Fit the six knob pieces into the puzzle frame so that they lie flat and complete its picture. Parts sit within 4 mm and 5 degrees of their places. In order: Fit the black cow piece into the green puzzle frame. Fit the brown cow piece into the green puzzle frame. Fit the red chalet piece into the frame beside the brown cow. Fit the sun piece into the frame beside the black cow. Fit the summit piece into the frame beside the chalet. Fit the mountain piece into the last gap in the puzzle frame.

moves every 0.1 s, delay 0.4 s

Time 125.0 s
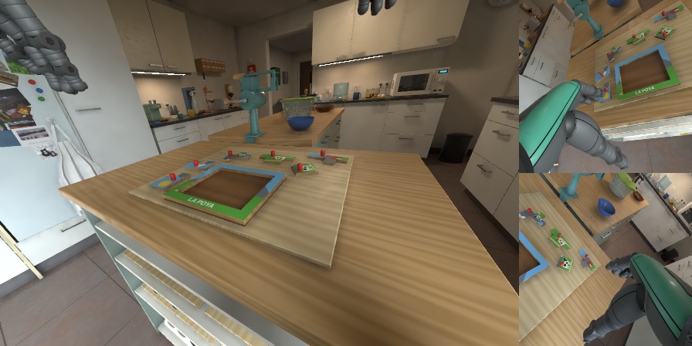C524 R537474313500600499518501598096t515488623i521606624m504606625r487607622l472604602e574484244 L442491293500600499483499402096t515512623i521394624m504394625r487393622l472396602e385506251 E512500

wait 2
Li501500500r500511501l500502501
Li502500500m501500500r500542494l502524507
Li502500500m502500500r502563467l506554496
Lr503549448l507560468
Ll505536455
Ll501509466
Ll500499485
Lr500499495
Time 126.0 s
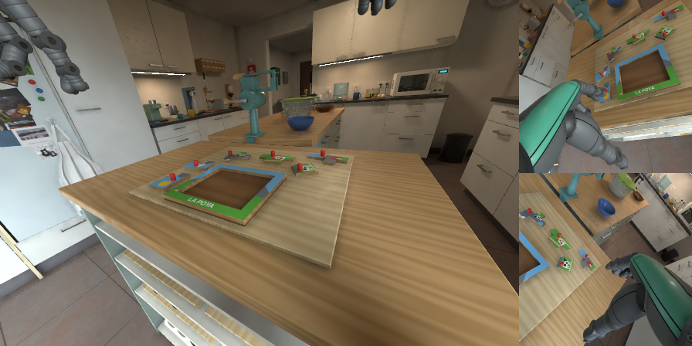C524 R537474313500600499518501598096t515488623i521606624m504606625r487607622l472604602e574484244 L442491293500600499483499402096t515512623i523395624m505394625r489452600l476440604e385506251 E512500

R500496498 L500497499l500499497
R499490497501500500500e499492497 L500490497501500500500e500493500
R499481496e499483495 L499482496e500485498
R499474495e498474493 L499475495e499477497
R499470495e495471492 L499472496e501475498
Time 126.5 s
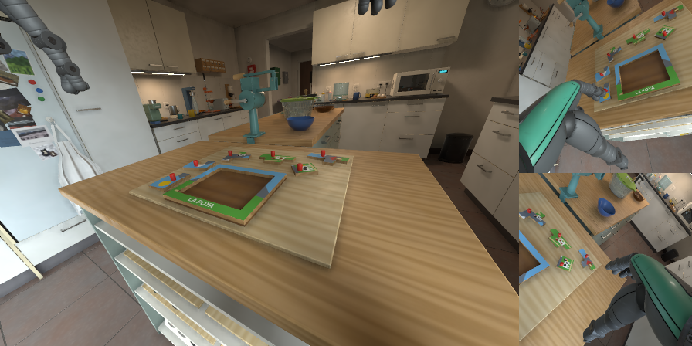C524 R537474313500600499518501598096t515488623i521606624m504606625r487607622l472604602e574484244 L442491293500600499483499402096t515512623i523394624m506394625r490460568l479461561e385506251 E512500

R500470498e492470492 L500470498500500500500e502473498
R501474501e494473493 L500473501e501475498
R501477501e497474493 L500477501e500477498
R500477501501500500500e497474493 L500477501e500478498
R500478500e497475493 L500478500e500479498
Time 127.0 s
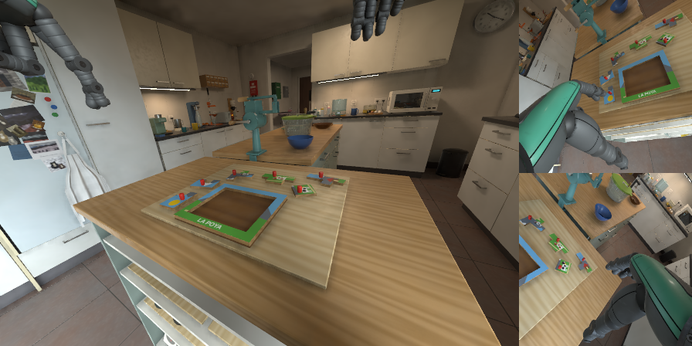C520 R538475317500600500519500598096t515488623i521606624m504606625r487607622l472604602e573488248 L443493298500600500482501402096t515512623i523394624m506394625r490460566l478461559e387511258 E512500

R500479500e496477495 L500479500e501480499
R500481501e497478495 L500482501e500482499
R500480502500500500500e495477495 L501480501e501480499
R500481501e496477495 L501480501e501481499
R500481501e496478496 L501480501e501481499
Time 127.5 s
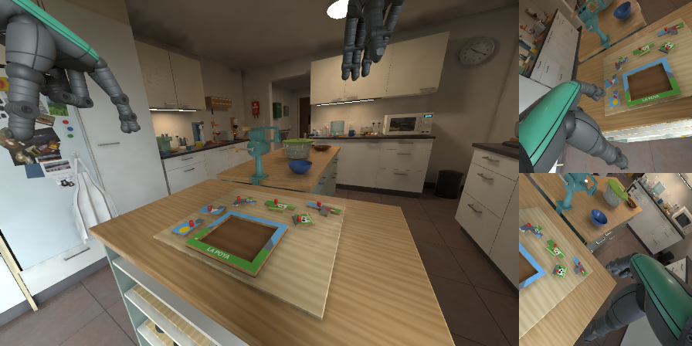C516 R540480326500600501519499598096t515488623i521606624m504606625r487607622l472604602e572491252 L445498307500600500482500402096t515512623i523394624m506394625r490460566l478461559e389515265 E512500

R501482501499500500500e495478496 L500481501e501481499
R501482503e495478496 L500482502499500500500e501481499
R501487503e500480497 L500486503e499483497
R500493503e502487498 L501492503e498489499
R501500502e503496501 L500498502
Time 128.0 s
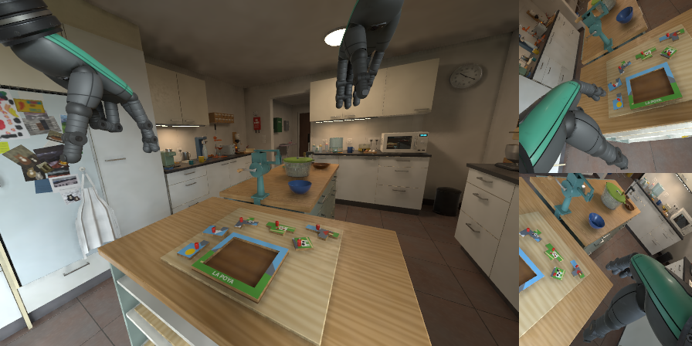C512 R542485334501600501520499598096t515488623i521606624m504606625r487607622l472604602e572495257 L447503316500600500481500402096t515512623i523394624m506394625r490460566l478461559e392521273 E512500

R501502502
L500499501
R499497500500500500500
R499497498
hold
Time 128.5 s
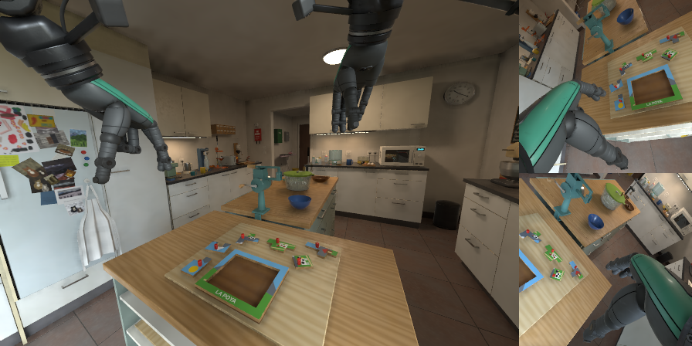C510 R544492340501600500520500598096t515488623i521606624m504606625r487607622l472604602e572497261 L448509322500600499481499402096t515512623i523394624m506394625r490460566l478461559e393524277 E512500

B502503492
B507508476
B513515457
B519520442
B522524433
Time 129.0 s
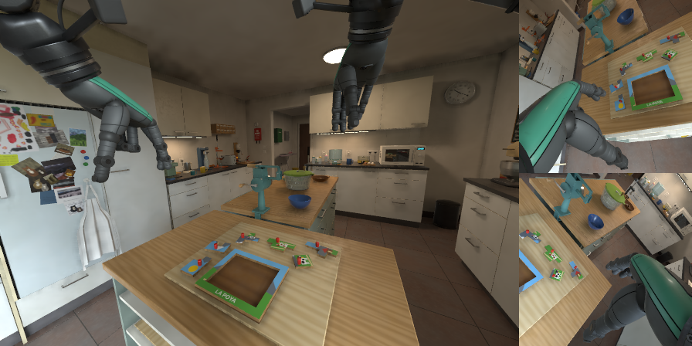C510 R544491340501600499520500598096t515488623i521606624m504606625r487607622l472604602e572497261 L448508322500600500481500402096t515512623i523394624m506394625r490460566l478461559e393524277 E512500

B523524430
B521523433
B518519442
B513515456
B508509474
